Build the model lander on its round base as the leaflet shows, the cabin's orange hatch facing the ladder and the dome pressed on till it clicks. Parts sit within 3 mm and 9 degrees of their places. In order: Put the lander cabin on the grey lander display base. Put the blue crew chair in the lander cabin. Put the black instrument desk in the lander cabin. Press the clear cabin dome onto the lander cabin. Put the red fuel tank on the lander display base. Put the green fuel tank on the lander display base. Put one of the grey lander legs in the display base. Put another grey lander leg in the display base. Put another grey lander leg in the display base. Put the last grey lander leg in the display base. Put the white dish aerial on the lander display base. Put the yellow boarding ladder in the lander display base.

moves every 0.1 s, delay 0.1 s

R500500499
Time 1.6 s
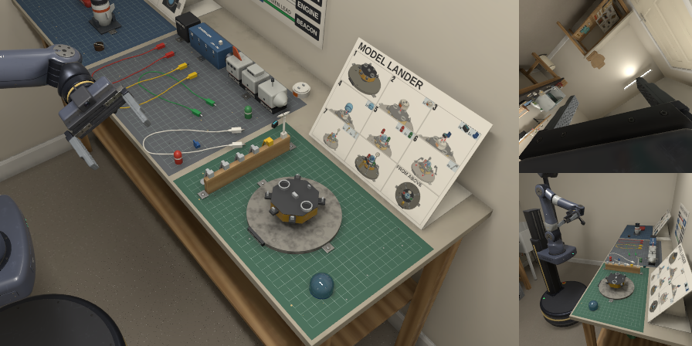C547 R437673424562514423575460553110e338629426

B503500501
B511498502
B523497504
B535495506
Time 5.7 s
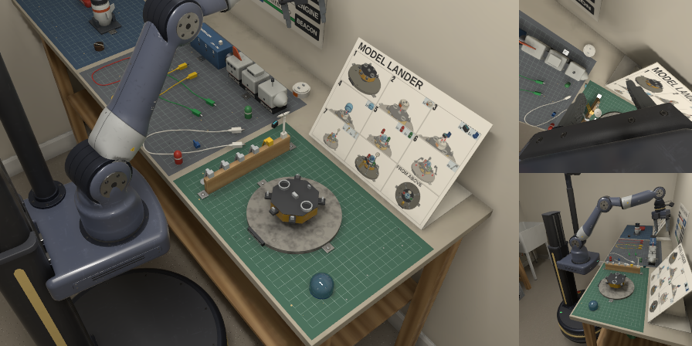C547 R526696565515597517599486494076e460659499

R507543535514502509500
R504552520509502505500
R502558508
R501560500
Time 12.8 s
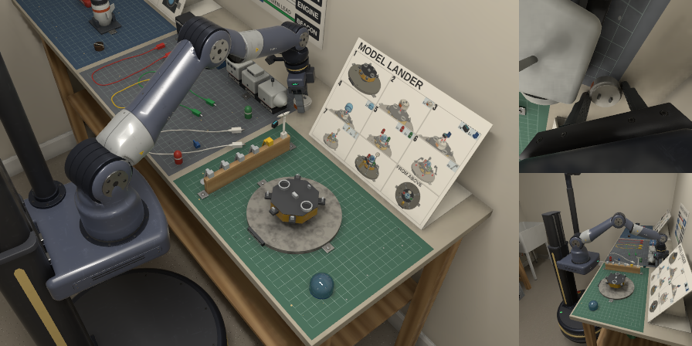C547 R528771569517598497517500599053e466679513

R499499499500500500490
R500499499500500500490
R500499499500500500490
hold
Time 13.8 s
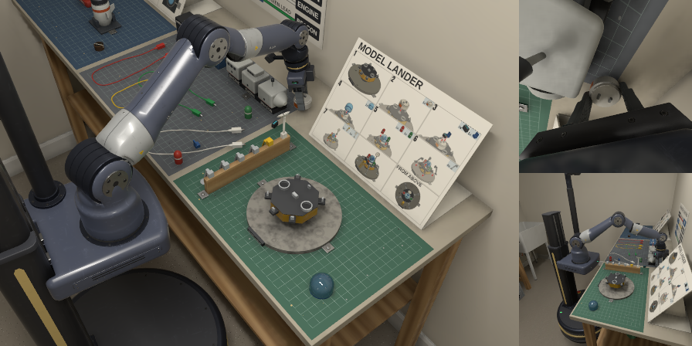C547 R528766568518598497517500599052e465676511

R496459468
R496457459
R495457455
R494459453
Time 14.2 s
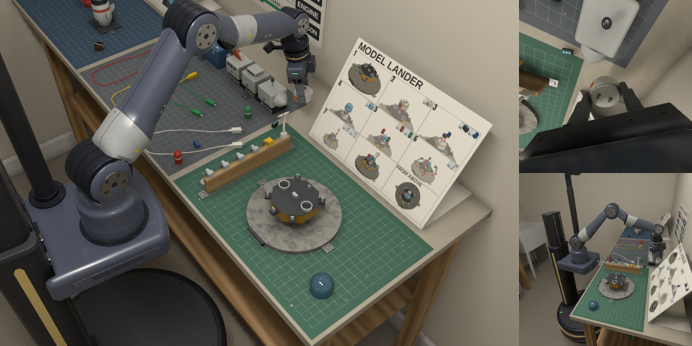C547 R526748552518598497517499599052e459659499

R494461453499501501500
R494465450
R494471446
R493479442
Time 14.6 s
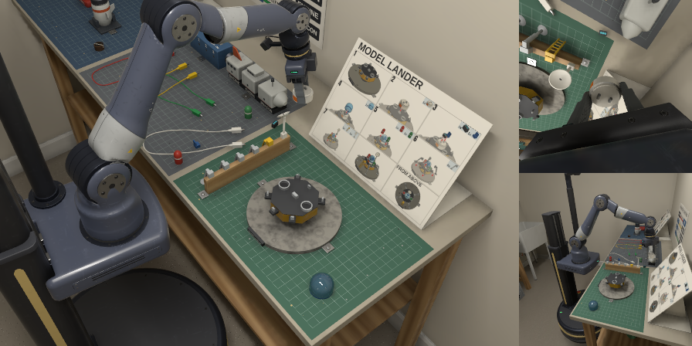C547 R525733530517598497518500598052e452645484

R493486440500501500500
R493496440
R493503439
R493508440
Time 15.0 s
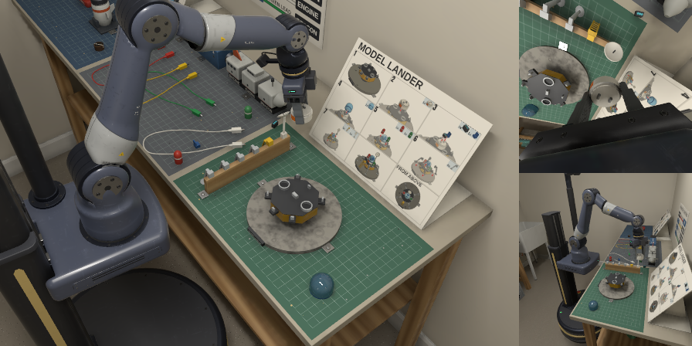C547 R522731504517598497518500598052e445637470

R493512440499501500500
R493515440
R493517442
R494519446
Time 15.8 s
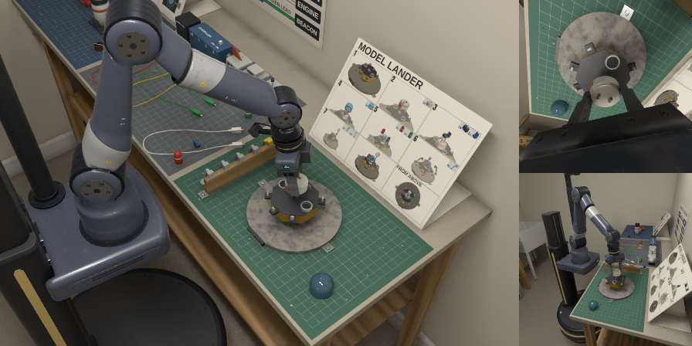C547 R519746464517598496519500598052e445636457

hold
hold
R500500500
hold
hold
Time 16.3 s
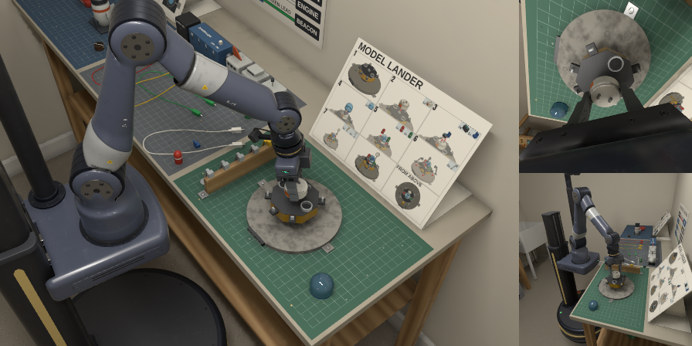C547 R519748464517598496519501598052e445636457

hold
hold
hold
hold
hold
R500500500
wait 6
R499501500500501500500
R499503501
R499505501500502500500
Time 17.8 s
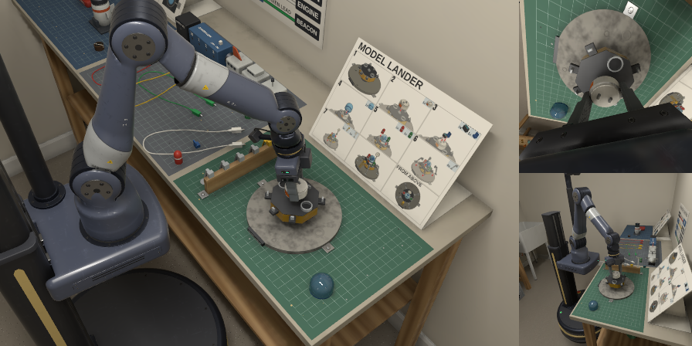C547 R519748464517598496520501598052e446636458

R499505501
R499505501500501499500
R499505500
R499505500
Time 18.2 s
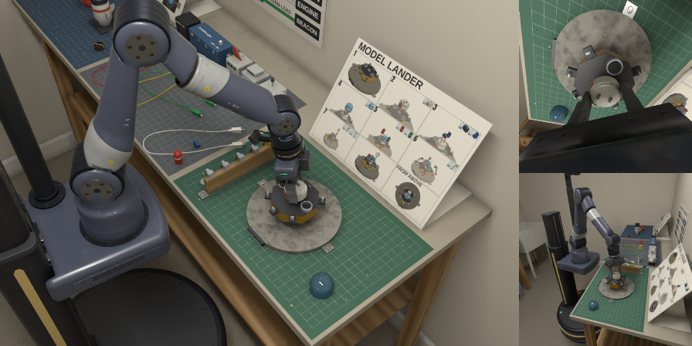C547 R519751465518598495522501598052e447637458

R500505500
R500505500
R499505500
R499506500
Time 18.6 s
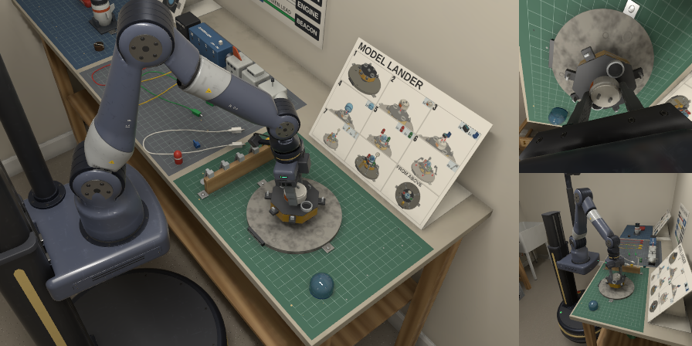C547 R519753465518598495522501598052e448637458

R499506500
R499507500
R500500500
hold
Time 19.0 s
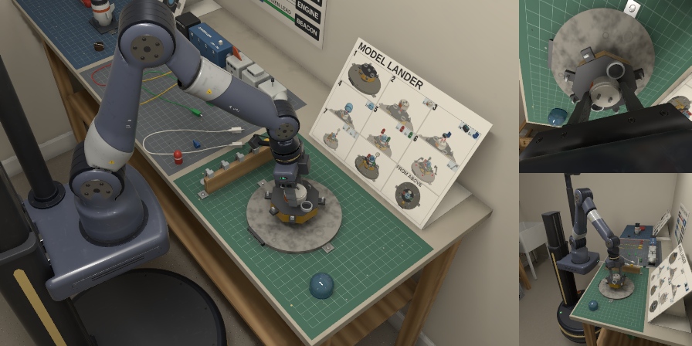C547 R519753465518598495522501598052e449637458

hold
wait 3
R499500500500500500510
R499500500500500500507
hold
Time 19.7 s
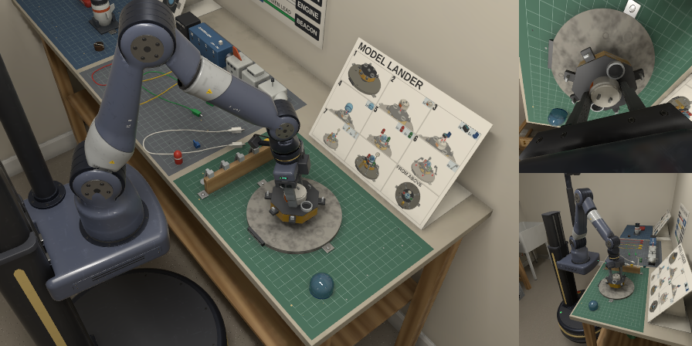C547 R519754465518598495522501598059e449637458

hold
R500499499
R498491500
R496480501
R492471504
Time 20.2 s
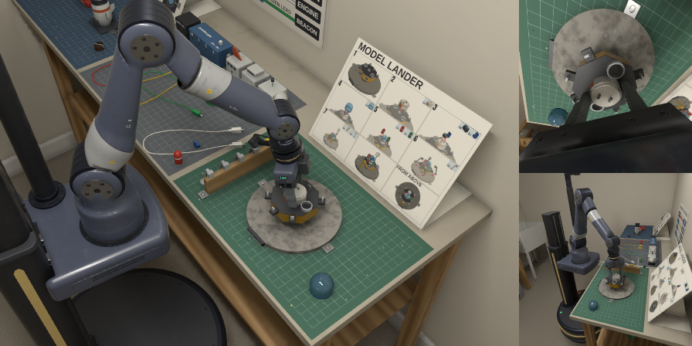C547 R519751465518598495522501598059e446636458

R487468508500498500500
R477480518501493500500
R465496530501487500500
R458506538501485500500
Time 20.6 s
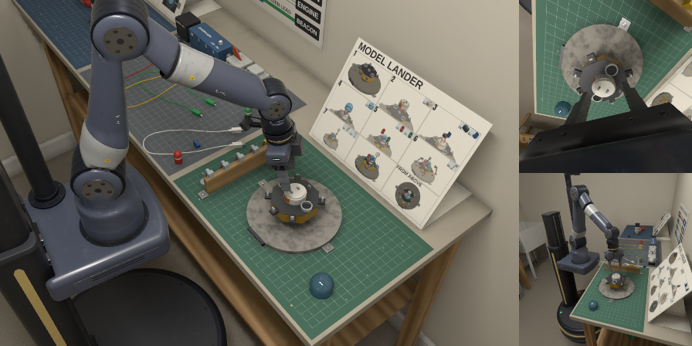C547 R511741471518598497515500599059e433632458

R457508539501484500473
R457508539501484500500
R457508539501484499500
R457507539501484499500
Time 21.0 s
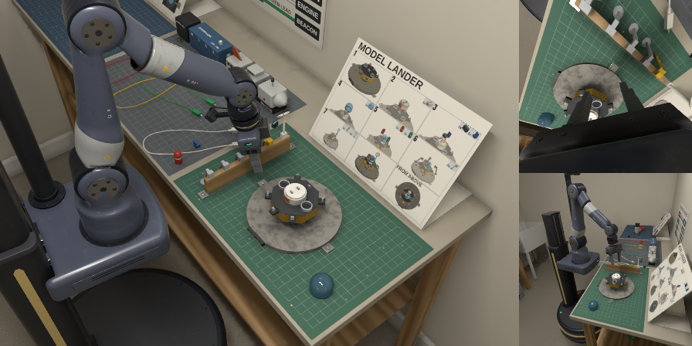C547 R492745487519598502491500600044e423630459

R456506540501483499500
R457507539502483499500
R458510538502484499500
R458513538501485498500
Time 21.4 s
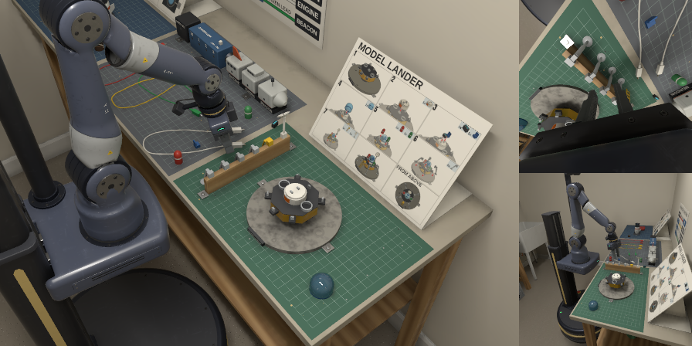C547 R473748503520598508467499594032e418629460

R458515539501484498500
R462517536501485498500
R467520532501487499500
R479522523501492500500
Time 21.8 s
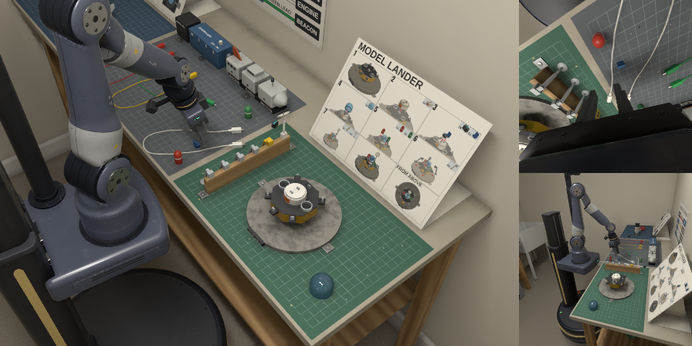C547 R453756520522597513445501584032e418631468

R491522512501496500500
R499514504
R500505501
hold
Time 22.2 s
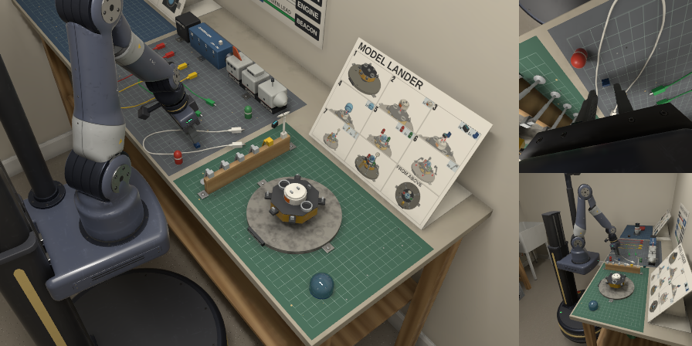C547 R451762523521597515442500582032e421633476

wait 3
R501500499
hold
R501500499
hold
hold
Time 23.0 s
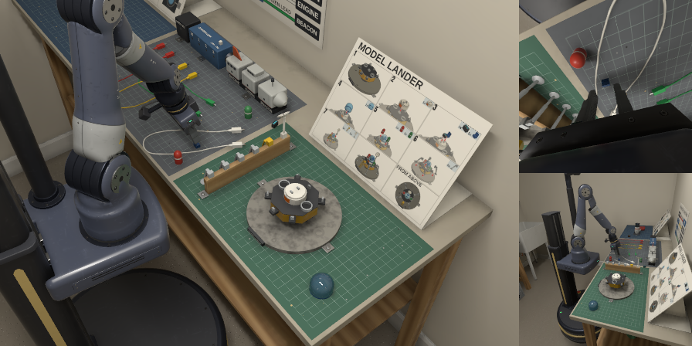C547 R451762523521597515442500582032e421633476

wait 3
R500501500
R501503500500501500500
R501504501
R501505501500501500500
R501505501
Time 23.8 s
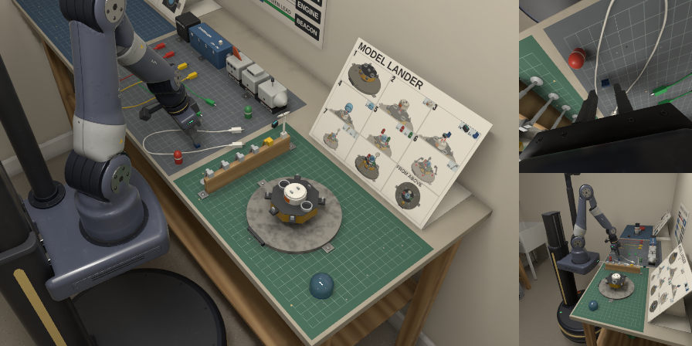C547 R451763524521597515443500582032e422633478

R501505500500501499500
R501505500
R501505500500501500500
R502505500
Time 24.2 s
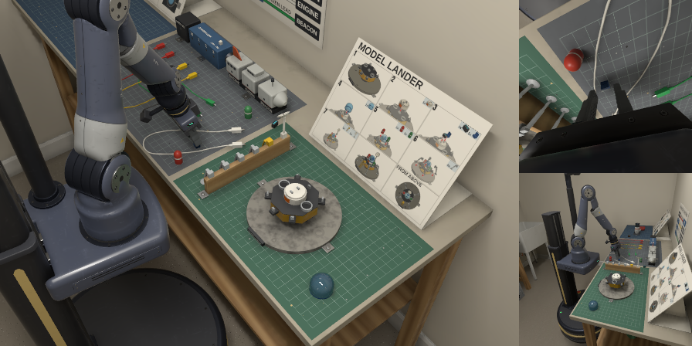C547 R452766524522596514444501583032e423634481

R502505500
R501505500
R501505500
R501505500
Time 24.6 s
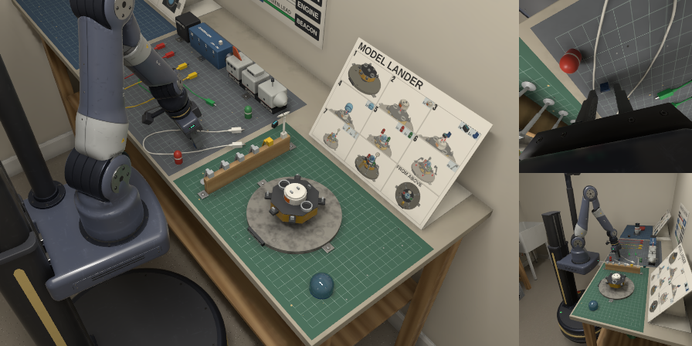C547 R452768525522597514444501583032e425636484

R502505500
R501504500
hold
R500500499
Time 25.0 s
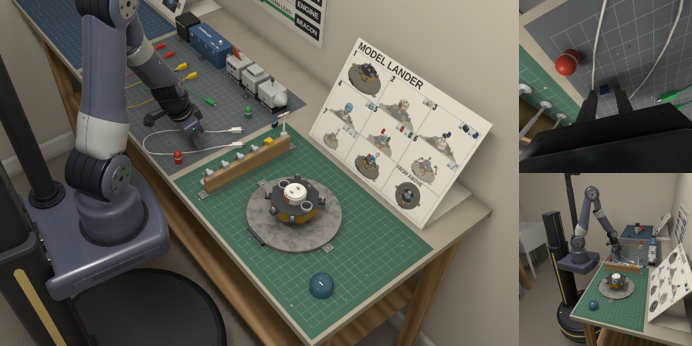C547 R453770525522597514444501583032e426637486

hold
R500500499
R500500499500500500467
hold
hold
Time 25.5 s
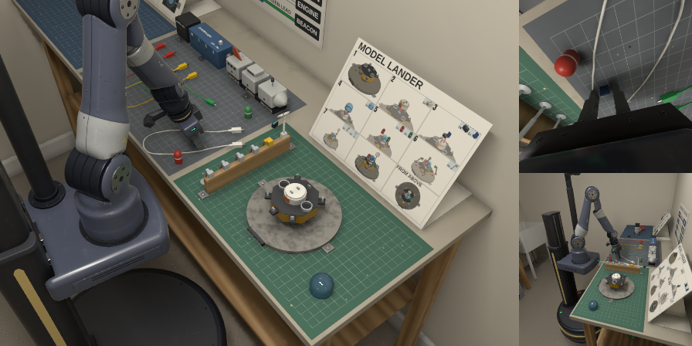C547 R453771525522597514444501583018e426637486

hold
hold
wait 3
R502488499501502500500
R504477496501505501500
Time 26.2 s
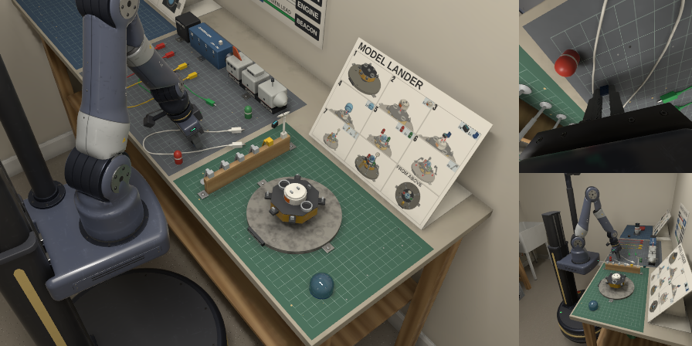C547 R453770525522597514445501583015e425636484

R510473489502513504500
R517475483503522507500
R522478480503528508500
R523481478502530507500
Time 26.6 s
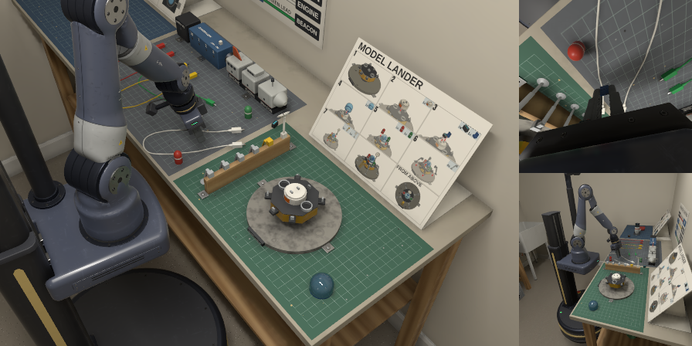C547 R458759520518598513467494594015e423632471

R523483478501530507500
R524484478501531507500
R523486478500530506500
R523487478500530506500
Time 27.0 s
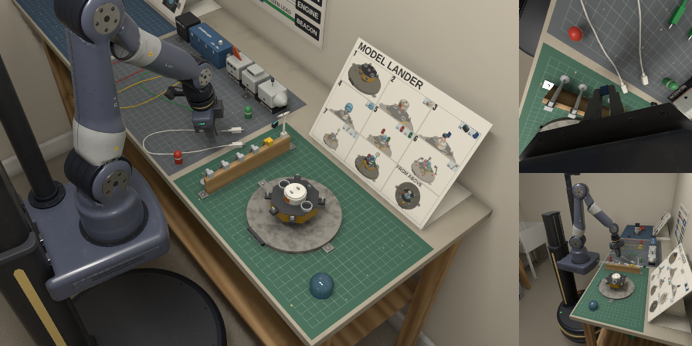C547 R469752511512599508513491599015e424631465

R523488478500531506500
R523490478499531505500
R523492477498531505500
R523494478498531505500
